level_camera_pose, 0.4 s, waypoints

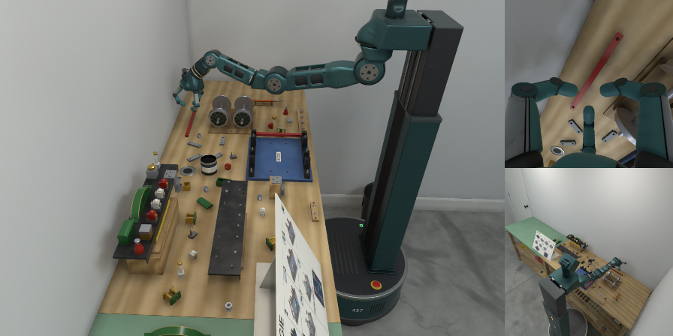R -256 773 1528, -17 99 4, 99 17 -3, 38, tips 0 -28 136, 23 14 136, -23 13 136. Base. Camera 854, 1 58 82, 100 -1 0
R436693632483599504599517497038t500500500i500500500m500500500 B500500500

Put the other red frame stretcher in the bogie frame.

R436714632483599504599517497037m499501500
